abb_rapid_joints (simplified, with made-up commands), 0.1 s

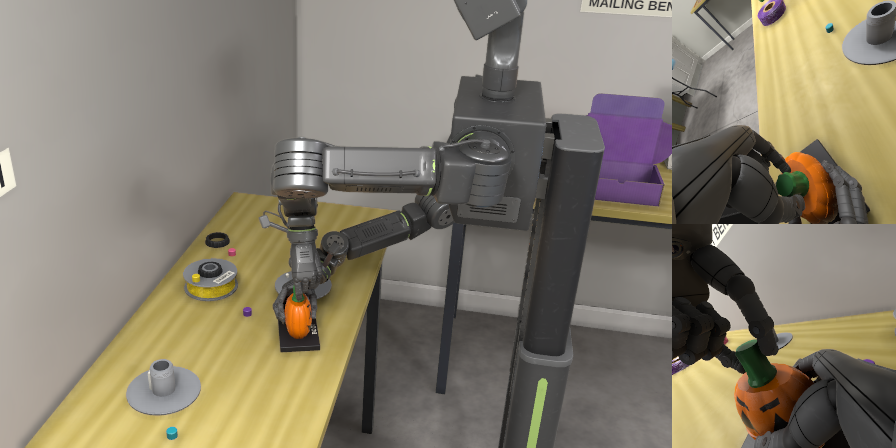R joints 12 13 -42 81 77 -32 5, 430 92 54, -28 84 -47, 95 31 0, 52, tips 13 6 105, 18 71 105, 4 71 105, -11 68 102, -23 66 92. L joints 95 18 -128 101 93 -72 -167, 428 94 122, 12 -29 -95, 38 -87 31, 15, tips 13 -20 104, 14 -58 106, 5 -38 53, -9 -36 47, -20 -35 43. Torso joints 865. Base. Camera 84 1429 1000, 17 -87 -46, -98 -20 2
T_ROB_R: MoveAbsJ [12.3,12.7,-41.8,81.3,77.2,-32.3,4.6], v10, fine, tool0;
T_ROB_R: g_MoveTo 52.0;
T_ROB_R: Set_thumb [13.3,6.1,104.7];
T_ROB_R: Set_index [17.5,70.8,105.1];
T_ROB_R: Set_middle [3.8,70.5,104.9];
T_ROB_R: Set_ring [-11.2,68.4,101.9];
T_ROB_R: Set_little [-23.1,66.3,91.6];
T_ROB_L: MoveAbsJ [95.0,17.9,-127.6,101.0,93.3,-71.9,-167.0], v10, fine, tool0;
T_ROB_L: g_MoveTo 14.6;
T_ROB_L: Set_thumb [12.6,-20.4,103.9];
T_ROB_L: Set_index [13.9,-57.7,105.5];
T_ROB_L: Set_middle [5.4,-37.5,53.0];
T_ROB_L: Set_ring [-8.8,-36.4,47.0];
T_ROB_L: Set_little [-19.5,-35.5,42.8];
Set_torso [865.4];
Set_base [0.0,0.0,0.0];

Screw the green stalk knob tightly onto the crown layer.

T_ROB_R: MoveAbsJ [12.2,12.7,-41.8,81.2,77.2,-32.2,4.5], v20, fine, tool0;
T_ROB_R: g_MoveTo 37.5;
T_ROB_R: Set_thumb [12.5,39.4,97.7];
T_ROB_R: Set_index [16.9,50.7,102.2];
T_ROB_R: Set_middle [3.4,60.3,103.1];
T_ROB_R: Set_ring [-10.4,64.0,101.3];
T_ROB_R: Set_little [-23.0,65.8,91.6];
T_ROB_L: MoveAbsJ [94.4,18.2,-126.9,99.9,95.1,-72.0,-162.9], v50, fine, tool0;
T_ROB_L: g_MoveTo 16.0;
T_ROB_L: Set_thumb [12.6,-19.4,104.9];
T_ROB_L: Set_index [12.9,-59.7,105.5];
T_ROB_L: Set_middle [5.4,-37.8,57.6];
T_ROB_L: Set_ring [-8.8,-34.4,53.0];
T_ROB_L: Set_little [-17.5,-32.5,46.8];
